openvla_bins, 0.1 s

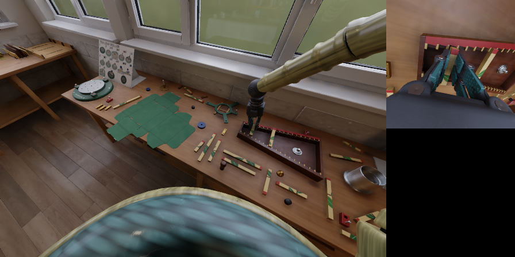R 351 -20 799, 21 72 66, 85 20 -49, 16. Base. Head 15 49. Camera 1394, 0 -65 -76

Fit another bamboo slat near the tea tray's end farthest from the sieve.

128 129 129 128 128 128 21 128 128 128 128 128
